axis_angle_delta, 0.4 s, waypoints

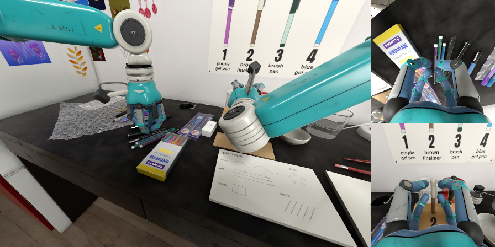R 595 -121 129, 97 -25 3, -15 -68 -72, 29, tips 0 -21 123, 21 0 122, 0 21 123, -20 0 122. L 466 152 60, -1 1 -100, -7 100 1, 13, tips 0 14 122, 13 0 121, 0 -13 121, -12 0 121. Camera 167 11 252, 86 11 -50, 12 -99 0

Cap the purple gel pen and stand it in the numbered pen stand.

right position: 0.0 0.0 0.1; rotation: 0.40 0.91 0.00 0.2; gripper: 3.1; thumb: 0.0 -0.1 0.0; index: 0.1 0.0 0.1; middle: 0.0 0.1 0.0; ring: -0.2 0.0 0.0
left position: 0.0 0.0 0.0; gripper: 2.0; thumb: 0.0 0.3 0.1; index: 0.3 0.0 0.2; middle: 0.0 -0.5 0.2; ring: -0.5 0.0 0.2
